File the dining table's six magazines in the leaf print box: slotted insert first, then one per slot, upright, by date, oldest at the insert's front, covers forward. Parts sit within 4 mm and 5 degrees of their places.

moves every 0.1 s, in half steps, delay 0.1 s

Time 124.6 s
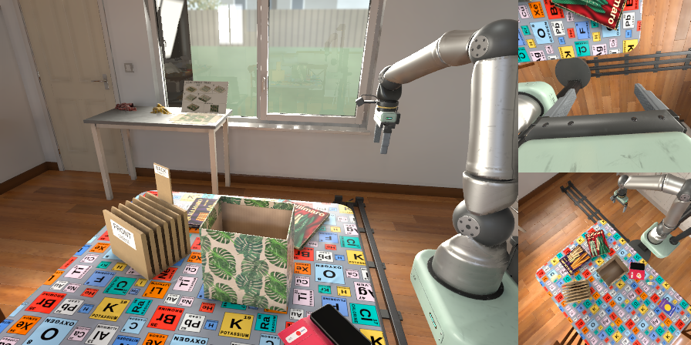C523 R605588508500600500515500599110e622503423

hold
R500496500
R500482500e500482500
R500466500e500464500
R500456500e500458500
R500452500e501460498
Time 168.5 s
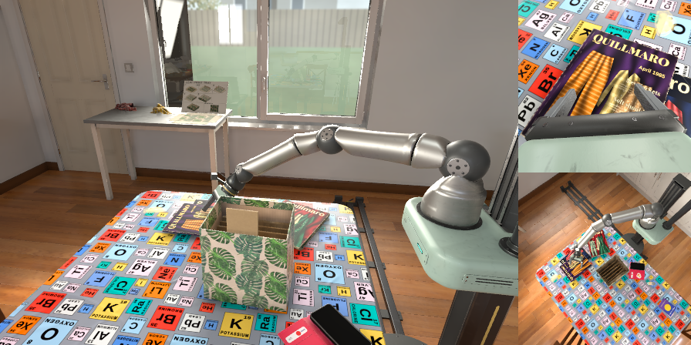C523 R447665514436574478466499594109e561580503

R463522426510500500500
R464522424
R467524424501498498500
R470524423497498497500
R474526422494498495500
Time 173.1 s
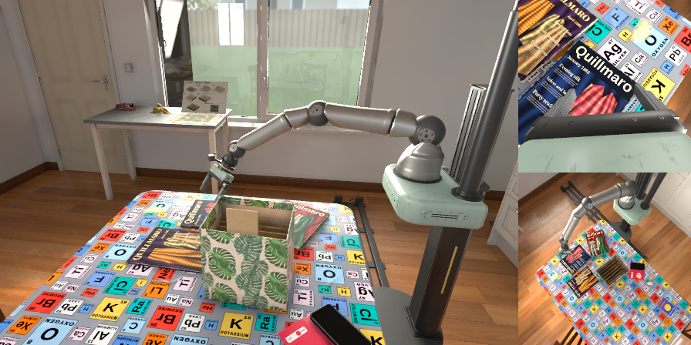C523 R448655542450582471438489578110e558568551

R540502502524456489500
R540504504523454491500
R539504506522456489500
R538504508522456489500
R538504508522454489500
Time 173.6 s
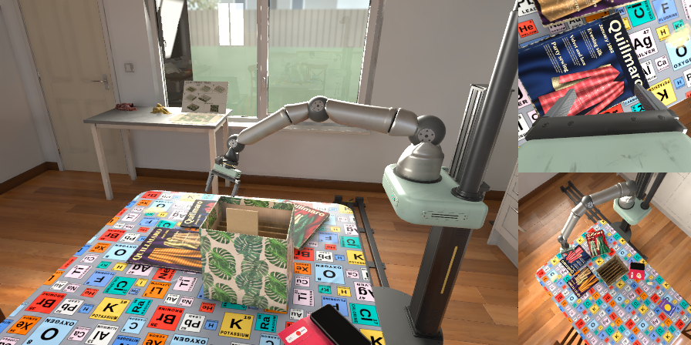C523 R459656543471592474410483540110e558564550

R538504510522454489500
R537502512523456491500
R537502512522456489500
R535502513520454488500
R531504515520458491500
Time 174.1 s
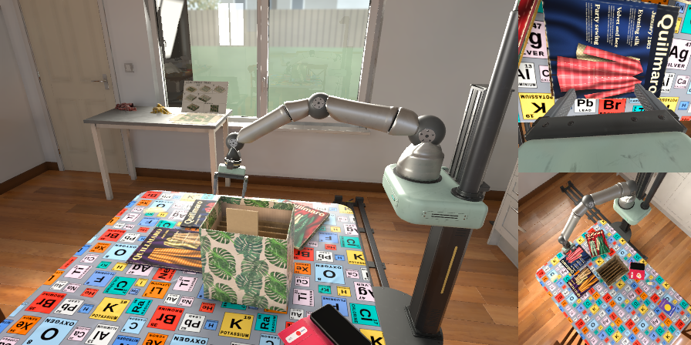C523 R470656546489598486401488494110e558560547

R528504513519462492500
R521504509514470493500
R515504507509480495500
R508502506505490497500
hold
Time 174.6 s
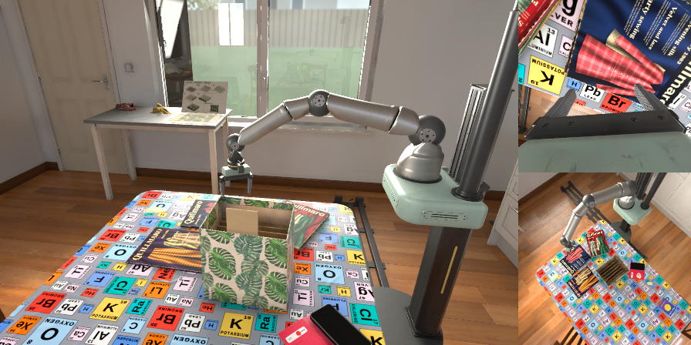C523 R476657549498600498407498463110e558557545

R500502500500500500500
hold
hold
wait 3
R500500503
hold
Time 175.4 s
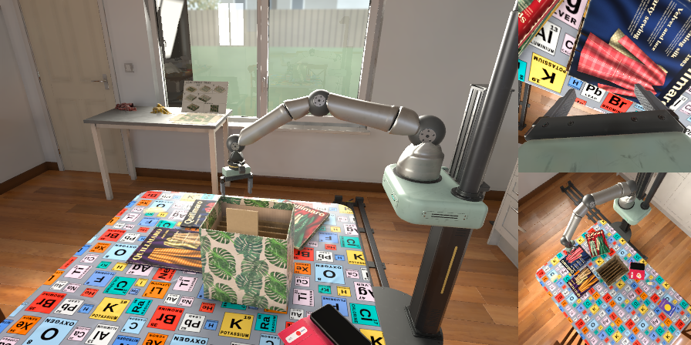C523 R477658549499600500408499460110e558557545

hold
hold
R499530502
R499556504
R500556503
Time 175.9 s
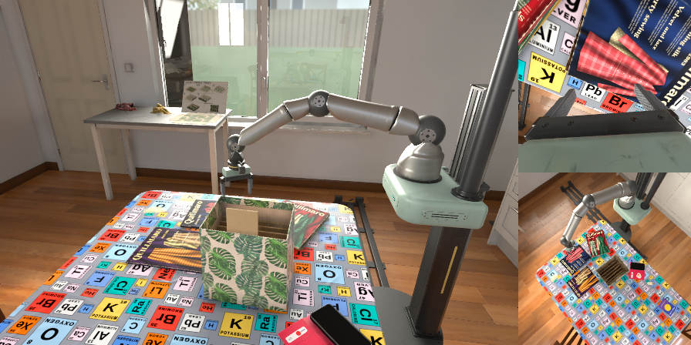C523 R477660550499600500408499460110e557559545

R502538501
R508520499500510500500
R511506499500524500500
R520506498501534498500
R525506497501542496500
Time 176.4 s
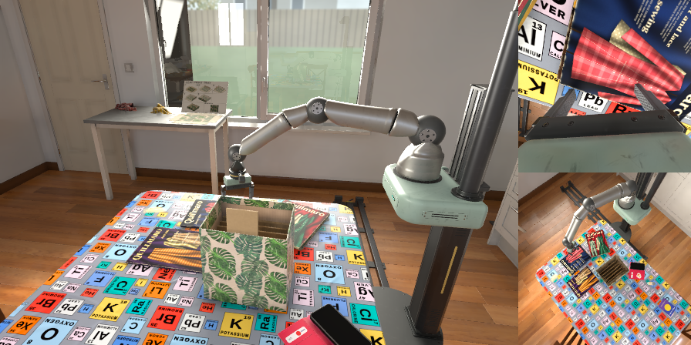C523 R478668550498600500405498468110e556563545

R526506493501548496500
R526506493500548497500
R527506489500548497500
R527506489501548496500
R525506485499548494500
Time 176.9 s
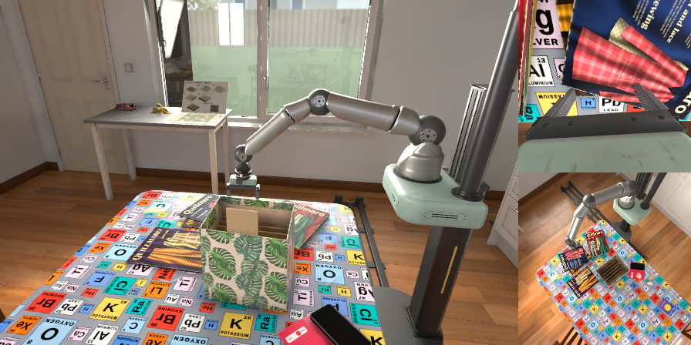C523 R483668549498600500400498505110e557555543

R525506485498548496500
R525506485498548496500
R525506482498548496500
R524506481498548496500
R524506481497546495500
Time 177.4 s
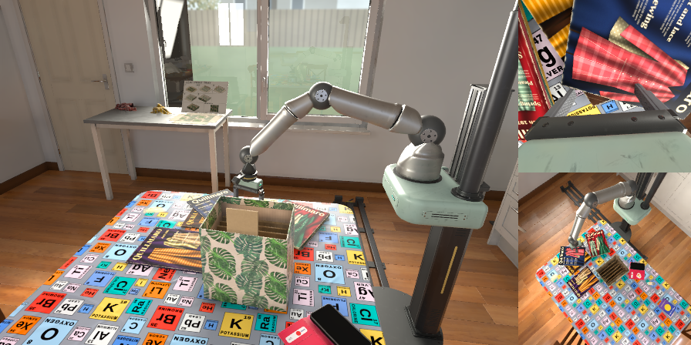C523 R490668545498600501415498553110e558549539

R522504482494546492500
R522502482490546490500
R522502482492546491500
R521504484494548495500
R521506484495548496500
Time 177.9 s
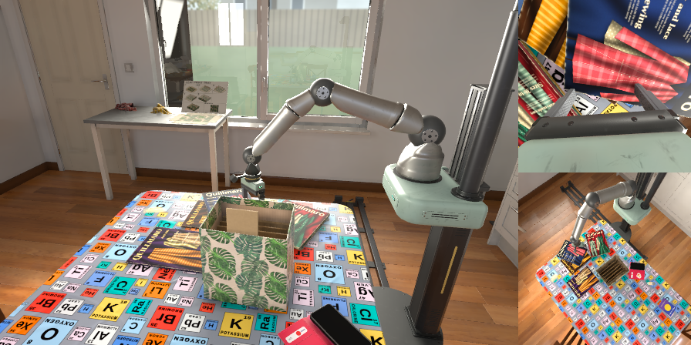C523 R495668541502600497446503584110e558545535

R523506488495546496500
R522506489495546496500
R520506491495542496500
R518506491495534496500
R515506494495526496500
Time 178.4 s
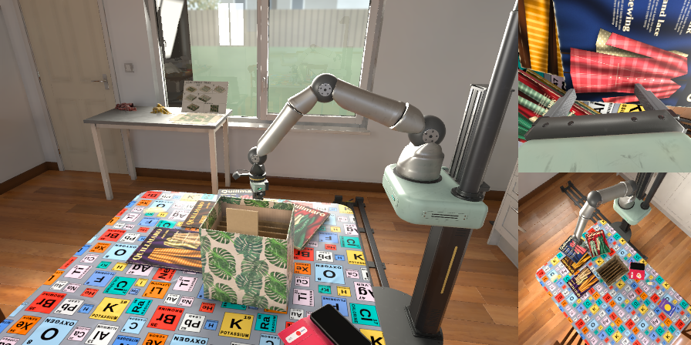C523 R499668538500600495486505599110e558541531

R511506496497514497500
hold
hold
R504478498
R508452494
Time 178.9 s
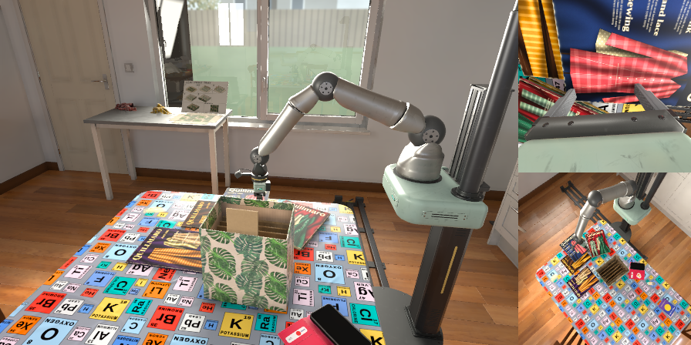C523 R501668538500600495498505600110e559540530

R529446477500502500500
R557462459503504500500
R575478443503506500500
R585492437503506500500
R587498437504506498500
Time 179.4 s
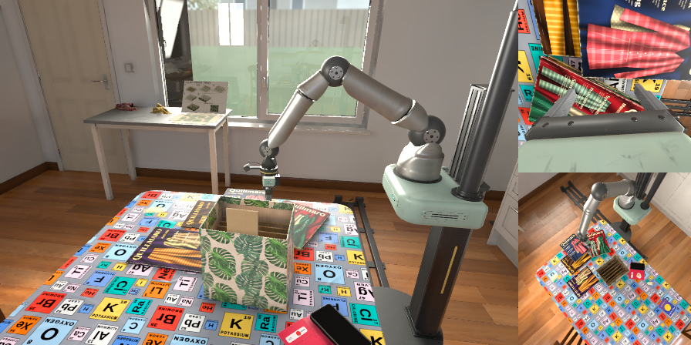C523 R513657529500600496501504600110e565525524

R583496439504506498500
R570496449504504498500
R553498463503502500500
R528500479
hold
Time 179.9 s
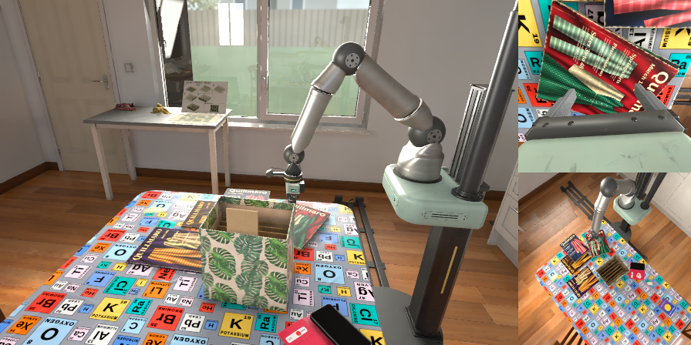C523 R533656514500600499505501600110e571515512

hold
hold
R497528500
R496554499
R497554500
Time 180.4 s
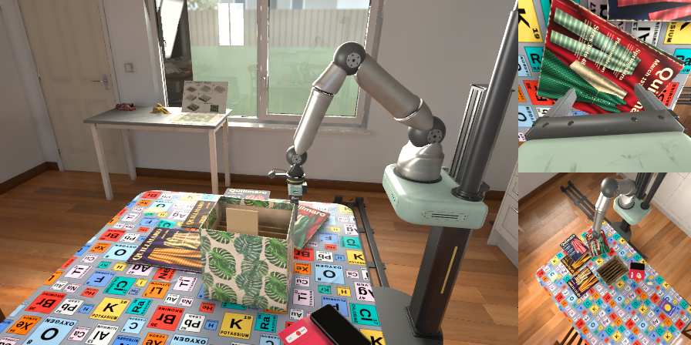C523 R534659513500600499505501600110e570517511

R503538497
R518522478500504500500
R533510457500508500500
R547510443498508499500
R551510441498508499500
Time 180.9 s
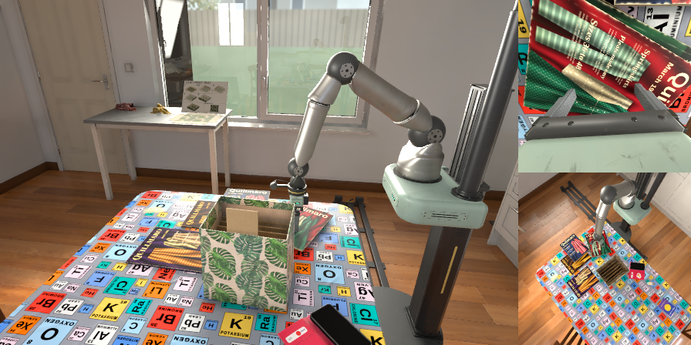C523 R537667509500600500508500600110e566522507

R552512439501508498500
R552512439504508498500
R552514442504508498500
R554516443504508495500
R555518442504508495500
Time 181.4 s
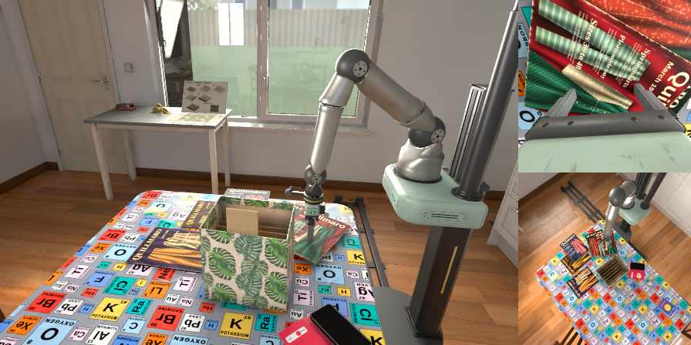C523 R549667493499600501517499599109e570520494

R555518439503508497500
R555518439498508496500
R552518442496508499500
R552520439497508497500
R552522439497508497500
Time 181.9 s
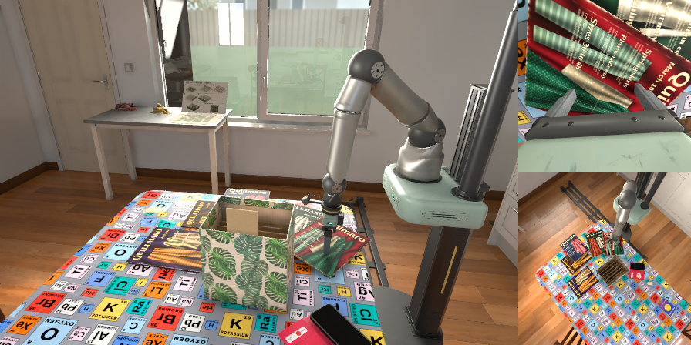C523 R562668478499600502526498597110e576519479

R552522442495508496500
R554522441495508496500
R548522444495508496500
R541520456498506496500
R498500499499500502500
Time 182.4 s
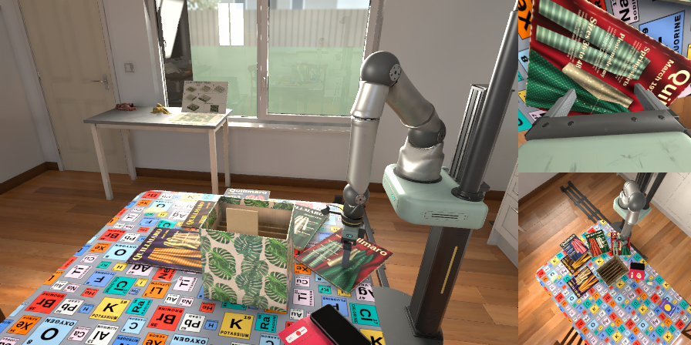C523 R575670463499600500534500594110e581521468

hold
hold
hold
hold
R502474501
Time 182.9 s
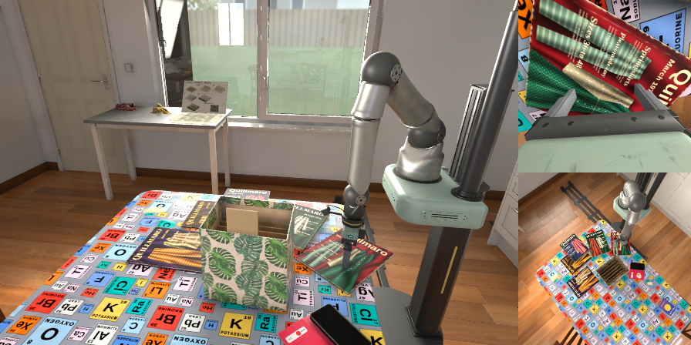C523 R574670463499600500534501594110e581521469

R499450504
R485442521500500500500
R470450543
R458472564500498497500
R452494574
